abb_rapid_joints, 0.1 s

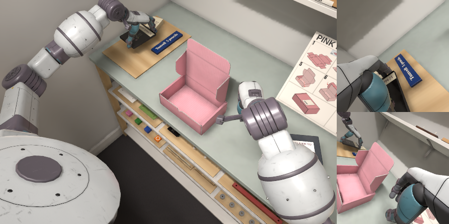R joints 93 37 -46 121 54 -81 31, 707 -20 1022, 17 12 -98, 79 57 21, 30, tips 21 33 153, 30 83 155, 6 83 154. L joints 78 64 -31 80 63 -66 1, 819 628 879, 0 9 -100, -100 4 0, 119, tips 23 21 147, 31 -134 152, 6 -134 153. Torso joints 352. Base. Camera 208 -253 1780, 36 44 -82, 71 -70 -7
T_ROB_R: MoveAbsJ [93.4,36.9,-46.2,121.5,53.6,-81.3,31.1], vmax, fine, tool0;
T_ROB_R: g_MoveTo 30.2;
T_ROB_R: Set_thumb [21.2,32.7,153.2];
T_ROB_R: Set_index [29.7,83.3,154.6];
T_ROB_R: Set_middle [5.9,83.4,154.2];
T_ROB_L: MoveAbsJ [78.0,64.1,-31.4,80.4,63.1,-66.0,1.2], vmax, fine, tool0;
T_ROB_L: g_MoveTo 119.0;
T_ROB_L: Set_thumb [22.6,20.7,147.5];
T_ROB_L: Set_index [30.5,-134.3,151.8];
T_ROB_L: Set_middle [5.8,-133.9,152.6];
Set_torso [352.2];
Set_base [0.0,0.0,0.0];

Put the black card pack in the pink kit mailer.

T_ROB_R: Set_thumb [21.4,33.1,153.4];
T_ROB_R: Set_index [29.8,82.8,154.7];
T_ROB_R: Set_middle [5.9,83.0,153.9];
T_ROB_L: MoveAbsJ [77.7,66.2,-29.9,83.4,69.2,-67.7,-5.6], vmax, fine, tool0;
T_ROB_L: Set_thumb [21.6,12.8,149.2];
T_ROB_L: Set_index [30.1,-121.1,156.3];
T_ROB_L: Set_middle [5.5,-129.5,153.8];
Set_base [0.1,0.0,0.0];
